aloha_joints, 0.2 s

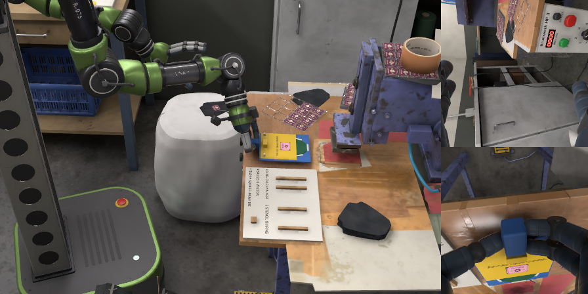R joints -5 1 82 -40 -86 -54, 508 -264 16, 32 -5 -94, 33 94 7, 16, tips 0 -17 128, 12 16 130, -12 16 130. L joints -32 -26 106 -8 -49 16, 427 51 96, 89 -32 -31, -29 10 -95, 126, tips 0 75 145, 12 -74 147, -12 -74 147. Torso joints 693. Base. Camera 45 -1465 1110, 22 73 -65, 95 -30 -1
[-0.561, -0.459, 1.848, -0.148, -0.847, 0.284, 1.00, 0.000, 0.075, 0.145, 0.012, -0.074, 0.147, -0.012, -0.074, 0.147, -0.088, 0.017, 1.434, -0.697, -1.498, -0.945, 0.13, 0.000, -0.017, 0.128, 0.012, 0.016, 0.130, -0.012, 0.016, 0.130, 0.693, 0.000, 0.000, 0.000]

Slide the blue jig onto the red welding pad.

[-0.559, -0.458, 1.847, -0.145, -0.847, 0.282, 1.00, 0.000, 0.075, 0.145, 0.012, -0.074, 0.147, -0.012, -0.074, 0.147, -0.054, 0.097, 1.340, -0.701, -1.465, -0.961, 0.01, 0.000, -0.002, 0.119, 0.012, 0.003, 0.123, -0.012, 0.005, 0.124, 0.693, 0.000, 0.000, 0.000]
